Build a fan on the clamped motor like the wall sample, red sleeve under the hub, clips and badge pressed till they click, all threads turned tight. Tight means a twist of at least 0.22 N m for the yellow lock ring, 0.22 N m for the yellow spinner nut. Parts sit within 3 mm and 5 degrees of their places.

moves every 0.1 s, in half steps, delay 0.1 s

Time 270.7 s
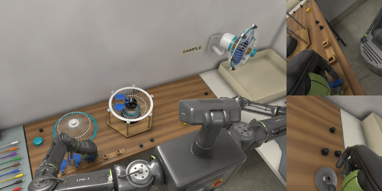C550 R628801482499600500499500600022t516521607i517573607m506544574r490540566l478539560e681721411 L449800397502600494408500460007t515469625i516437625m506457574r490460566l478461560e428719327

Li500505500
Lt500494500i500506500
Lt501496499i501504499
L500498500t501490496i502509496m500500498r500500498l501499498
L500494500t502485494i503514494m500500497r500500497
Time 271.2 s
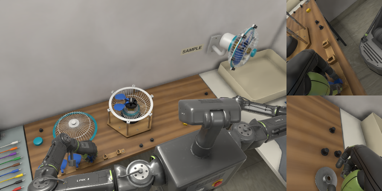C550 R628801482499600500499500600022t516521607i517573607m506544574r490540566l478539560e681721411 L449800397502600495408500460000t515463626i516442626m506457574r490460566l478461560e428720327

L500486500i502514494l501499497
L500478500i502514495m500500497r500500497
L500472500m500500497r500500497l501500498
L503464503501494498500m500500497l500500498
L509458510501486498500m500500497r500500497l500500498
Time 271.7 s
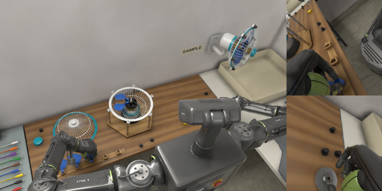C550 R628801482499600500499500600022t516521607i517573607m506544574r490540566l478539560e681721411 L449796397502600495408500460000t515462624i516442625m507456570r490460562l479460556e428719325

L521452525500468500500
L532448539500450500500m500500497r500499497l500499498
L542448549502438501500
L543454552502434501500m500500497r500499498l500499498
L541458551500436500500e499488508
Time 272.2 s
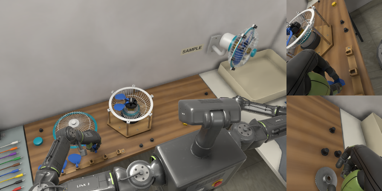C550 R628801482499600500499500600022t516521607i517573607m506544574r490540566l478539560e681721411 L455784405503600496427500432000t515462624i516442625m507456566r490459558l478459553e429718321

Re501494504 L540462549500438500500e494482521
L539464546500440500500m500499498r500499499l500499499e495480532
L539466546500442500500
L539466546500442500500
L539464550502438501500r499499499e495478583
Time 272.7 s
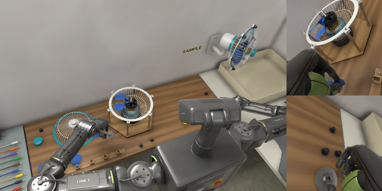C550 R628801482499600500499500600022t516521607i517573607m506544574r490540566l478539560e681721411 L466774419503600498475499403000t515462624i516442625m507455563r490458557l478458551e428714328

L542464556502434501500e500474606
L543464558502430501500
L542464560502430501500
L544468561500430500500
L544470561500430500500
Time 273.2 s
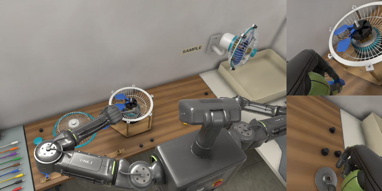C550 R628801482499600500499500600022t516521607i517573607m506544574r490540566l478539560e681721411 L477765434502600500533500406000t515462624i516442625m507455563r489458556l478458551e429706357

L542474560499430502500e569462633
L540480559497430501500e585460624
L540482561497430501500e593470613
L540488561500430500500e594486598
L538498560500432500500e601484586
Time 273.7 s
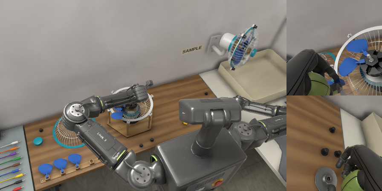C550 R628801483499600500499500600022t516521607i517573607m506544574r490540566l478539560e681721411 L488759451500600499584499445000t515462624i516442625m507455563r489458556l478458551e448697391

L532506552499442502500e598484570
L523514536499460502500e572496547
L512520519500476500500
L502512507
L498502499503498499500
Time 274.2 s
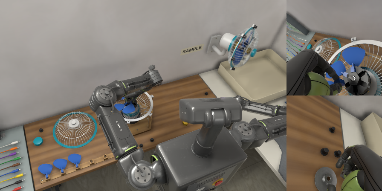C550 R629801483499600500499500600022t516521607i517573607m506544574r490540566l478539560e681721411 L496762463500600499599500488000t515462624i516442625m507455563r489458556l478458551e468695408

hold
L499498497
hold
hold
hold
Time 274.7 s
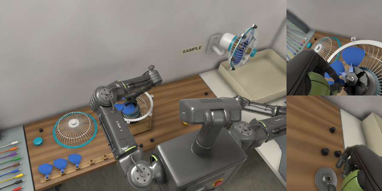C550 R628801483499600500499500600022t516521607i517573607m506544574r490540566l478539560e681721411 L496762464500600500599500489000t515462624i516442625m507455563r489458556l478458551e469696408

L498498495
hold
hold
hold
L499498497499496502500
L500500500499486504500
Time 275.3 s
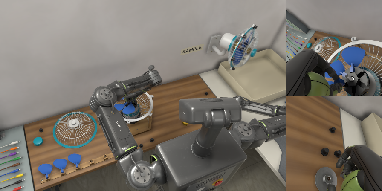C550 R628801483499600500499500600022t516521607i517573607m506544574r490540566l478539560e681721411 L495762463500600500599500489000t515462624i516442625m507455563r489458556l478458551e468696408

L502504501498482506500
L502506501499488504500
L501508498
L499508497
L499508497500500500500
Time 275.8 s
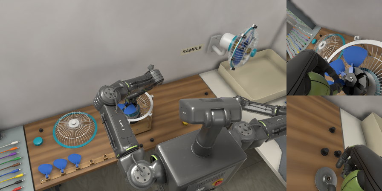C550 R628801483499600500499500600022t516521607i517573607m506544574r490540566l478539560e681721411 L496764464497600498600503498000t515462624i516442625m507455563r489458556l478458551e472698410

L499508497
L501508498
L501510498
L499510497500502500500t503486495r500499500
L497508497500504500500
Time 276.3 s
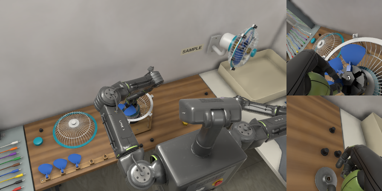C550 R628801483499600500499500600022t516521607i517573607m506544574r490540566l478539560e681721411 L496767464497600498600503498000t515462624i516442625m507455563r489458556l478458551e472699411

L496508499500504500500
L496508499500504500500
L499506497
L499504497
hold
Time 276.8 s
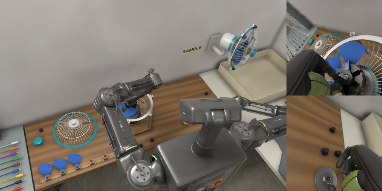C550 R628801482499600500499500600022t516521607i517573607m506544574r490540566l478539560e681721411 L495769464497600498600503495000t516462624i516442625m507455563r490457556l478458551e472701411

hold
L499498497t502491497i501510497
L499496497t500498499i500502499
Lt500502500i500499500
Lt500503500i500496500
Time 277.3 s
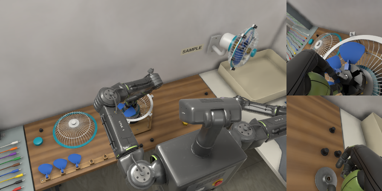C550 R628801483499600500499500600022t516521607i517573607m506544574r490540566l478539560e681721411 L495769464497600498600503495000t515462624i516442626m507455563r490457556l478458551e472701411

L499496497t500504500i500495500
L499492497
L499480496t500504500i500499500m500500502r500501502l500501501
L495468492i499500500m500501507r500500504l501503503
L478466473m500500506r500501504l500501503e479472482
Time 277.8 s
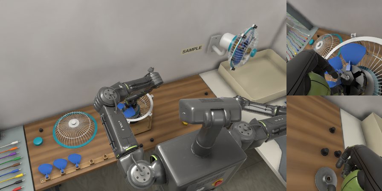C550 R628801483499600500499500600022t516521607i517573607m506544574r490540566l478539560e681721411 L495767464497600498600503495007t515468624i516437626m507455564r490458557l478458552e471700410

L459474453500496500500m500500503r501503505l501501505e457472467
L440486431500494500500m500502504r500503504l501501504e445464452
L425502413498490499500m500502504r500502504l500500503e435466440
L421514407498486499500l500500502e430484436
L421526407498484499500m499500502r500500502l500500502e430502436
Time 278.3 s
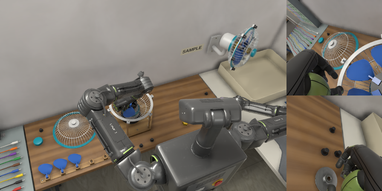C550 R628801482499600500499500600022t516521607i517573607m506544574r490540566l478539560e681721411 L481763448497600497600503501006t515469624i515437625m507458572r490461564l478460558e459692400

L423534413498482499500m499499502e433514437
L425538413499480497500r500499501e438520435
L425542413496480499500r500499501e442522432
L426544411496480499500m500499501e446526427
L425544413498480499500e445538418
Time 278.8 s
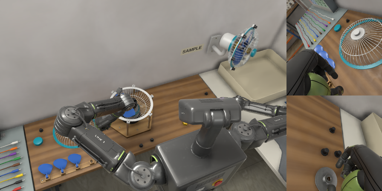C550 R628801483499600500499500600022t516521607i517573607m506544574r490540566l478539560e681721411 L461774424499600496598501518007t515469624i515437625m506457574r490460566l478461559e441695381

L425544413498480499500e449540411
L423542413498482499500e458536406
L425542413498484499500
L429546415498484499500e472550396
L433548420500486500500e481554400
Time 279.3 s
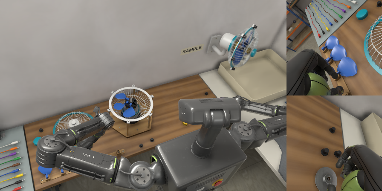C550 R628801482499600500499500600022t516521607i517573607m506544574r490540566l478539560e681721411 L443784403502600494594500533007t515469624i515437625m506456574r490460566l478461559e429705357

L449546441500490500500e491548426
L470538466e496534458
L486524484
hold
hold
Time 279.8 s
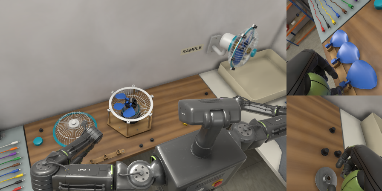C550 R628801482499600500499500600022t516521607i517573607m506544574r490540566l478539560e681721411 L432795389502600494592500540007t515469624i515437625m506456574r490460566l478461559e426715340

L502498501500498500500
L500498500
hold
L500500500
L500510500
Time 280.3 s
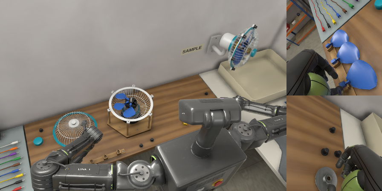C550 R628801482499600500499500600022t516521607i517573607m506544574r490540566l478539560e681721411 L432795390502600494591500541007t515469624i515437625m506456574r490460566l478461559e426715340

L502520501
L500522500
L499516502
L500510500
hold
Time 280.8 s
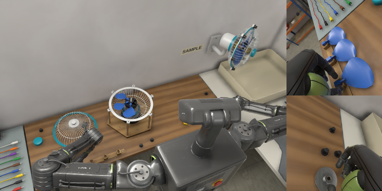C550 R628801482499600500499500600022t516521607i517573607m506544574r490540566l478539560e681721411 L432800390502600494591500541007t515469624i515437625m506456574r490460566l478461559e426717342

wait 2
Lt500495500i501505500
L500500500
Li501505500
Lt500496500i500505500
Lt500496500i500501500
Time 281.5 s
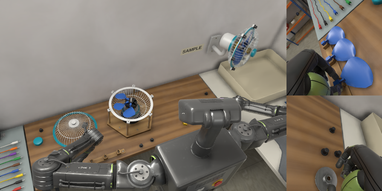C550 R628801482499600500499500600022t516521607i517573607m506544574r490540566l478539560e681721411 L432800390502600494591500541001t515465624i516441626m506456574r490460566l478461559e426717343

Lt500497499i500504499
L499492497t501492497i502509496m500500498r500500498l501500498e499508496
L499486497t501488495i502515494m500500497r500500497e500508489
L499478497t501487495m500500497l501499497e500502489
L500472500t501486495m500500497r500500497
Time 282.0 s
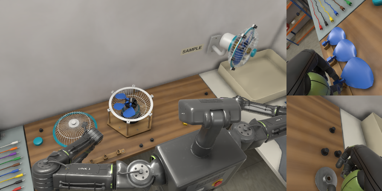C550 R628801482499600500499500600022t516521607i517573607m506544574r490540566l478539560e681721411 L432799390502600494591500541000t515464624i516443625m506456573r490460564l479461558e426718341

L504466508m500500497r500500497l501500498
L510460520500504500500m500500497l500500498
L522450551500512500500m500500497r500500497l500500498
L533444580502516501500e507466575
L541444598502518501500m500500497r500499497l500499498
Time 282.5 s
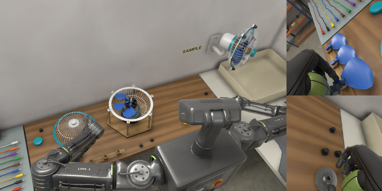C550 R628801482499600500499500600022t516521607i517573607m506544574r490540566l478539560e681721411 L434789395502600494593500537000t515463624i516444625m506456569r490460561l479460555e426715344

L545446606502518501500
L548448607502516501500
L547450606502512501500m500500497r500499498l500499498
L547450606502510501500e546466597
L548450607500510500500e555456594
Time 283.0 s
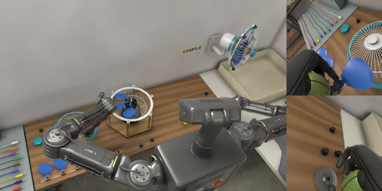C550 R628801483499600500499500600022t516521607i517573607m506544574r490540566l478539560e681721411 L446775424501600495597500523000t515463624i516444625m506456565r490459558l478459552e432707369

L550452603502508501500m500499499r499499499e565450590
L552452604503508499500e570460583
L554452603503508499500e572476577
L559454600502510501500e577488575
L570458594502512501500e581494570
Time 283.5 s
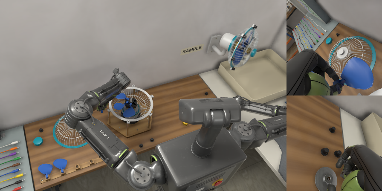C550 R629801483499600500499500600022t516521607i517573607m506544574r490540566l478539560e681721411 L460763453501600496599500516000t515463624i516444625m506455563r490458556l478458551e450697393

L581462582504516499500e582494562
L595472562504520499500e578494550
L603482539504522501500e569496538
L597502520504522501500e555504531
L583520511504520499500e542510524
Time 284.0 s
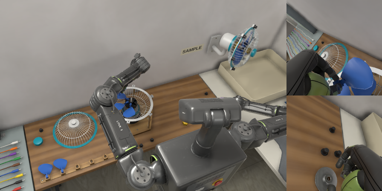C550 R629801483499600500499500600022t516521607i517573607m506544574r490540566l478539560e681721411 L483755473500600497600500500000t515463624i516444625m506455563r490458556l478458551e471695409

L554536505503514499500
L525540501
L507526498501502498500
L501508496
hold
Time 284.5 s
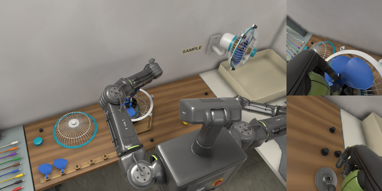C550 R628801483499600500499500600022t516521607i517573607m506544574r490540566l478539560e681721411 L496762476500600499599500489000t515463624i516444625m506455563r490458556l478458551e477699413

hold
hold
hold
L498500499502496501500
L497502501504492501500
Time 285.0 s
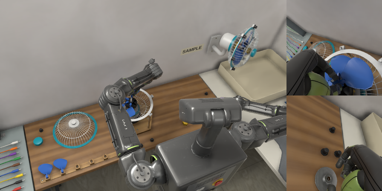C550 R628801483499600500499500600022t516521607i517573607m506544574r490540566l478539560e681721411 L496762476500600499599500489000t515463624i516444625m506455563r490458556l478458551e476699413

L497504501503492499500
L498506499
L499506497
L499508497
L498508495
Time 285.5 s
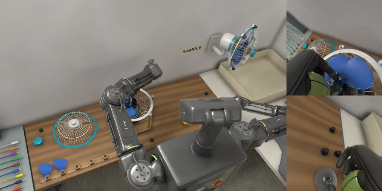C550 R628801483499600500499500600022t516521607i517573607m506544574r490540566l478539560e681721411 L496764476500600500600500494000t515463624i516444625m506455563r490458556l478458551e477701413

L498508495
L499508497
L499508497
L499508497500498500500
L499508497
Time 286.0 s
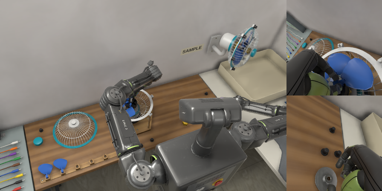C550 R628801483499600500499500600022t516521607i517573607m506544574r490540566l478539560e681721411 L496767476500600500600500494000t515463624i516444625m506455563r490458556l478458551e477702414

L499508497
L499508497
L499506497
hold
hold
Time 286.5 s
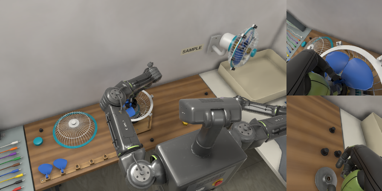C550 R628801483499600500499500600022t516521607i517573607m506544574r490540566l478539560e681721411 L496769476500600500600500495000t515463624i516444625m506455563r490458556l478458551e477704414

Lt502490497i502510497
Lt501496499i501503499
L499496497t500501500i500499500
Lt500503500i499497500
Lt500504500i499497500
L499492497
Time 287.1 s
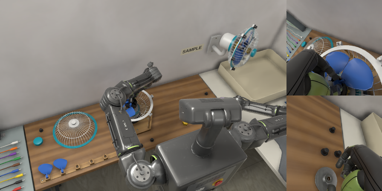C550 R628801483499600500499500600022t516521607i517573607m506544574r490540566l478539560e681721411 L496769476500600500600500495002t515465624i516442625m506455563r490458556l478458551e477704414

L499470496i500498500m500500502r500501502l500501501
L496448494502498501500t500501500i500498500m500502504r500501504l501502503e502470494
L485436484500496500500t501501500i500498500m500502507l501502506e492460487
L472436473498494499500t500501500m500501504r500501506l500501504
L451456454498488499500
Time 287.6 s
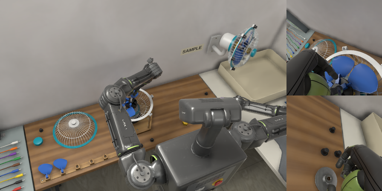C550 R629801483499600500499500600022t516521607i517573607m506544574r490540566l478539560e681721411 L495760475500600501600500496005t515468624i516438625m506456567r490459559l478460554e476698412

L431480437498484499500t500501500m500500502r500501505l500500502
L421504420497486501500r500500502e431474449
L418520411497486501500r500500502e430472441
L417530406498488499500m500500502l501500502e426488435
L418536404498490499500m500500502r500500501
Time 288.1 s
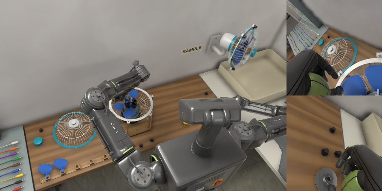C550 R628801483499600500499500600022t516521607i517573607m506544574r490540566l478539560e681721411 L480756460500600499600500507007t515469624i516437625m506457571r490460565l478460558e459691400

L420538403498490499500m500500502
L422538404498490499500m500500502l500501501
L422540404497492501500e441516421
L424540404497494501500
L423540406498492499500
